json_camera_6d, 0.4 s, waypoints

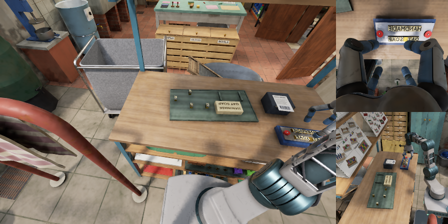R 635 65 562, 0 61 79, 60 63 -49, 86, tips 0 -53 158, 51 0 158, 0 51 158, -51 0 158. Base. Camera 650, 0 -61 -79
{"arm": {"position": [0.635, 0.065, 0.562], "rotation": [0.803, -0.470, 0.366, 0.596, 0.635, -0.492], "gripper": 0.086, "thumb": [0.000, -0.053, 0.158], "index": [0.051, 0.000, 0.158], "middle": [0.000, 0.051, 0.158], "ring": [-0.051, 0.000, 0.158]}, "base": [0.000, 0.000, 0.000]}

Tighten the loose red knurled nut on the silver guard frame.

{"arm": {"position": [0.635, 0.065, 0.562], "rotation": [0.808, -0.466, 0.361, 0.589, 0.639, -0.494], "gripper": 0.160, "thumb": [0.000, -0.093, 0.157], "index": [0.093, 0.000, 0.157], "middle": [0.000, 0.093, 0.158], "ring": [-0.093, 0.000, 0.158]}, "base": [0.000, 0.000, 0.000]}
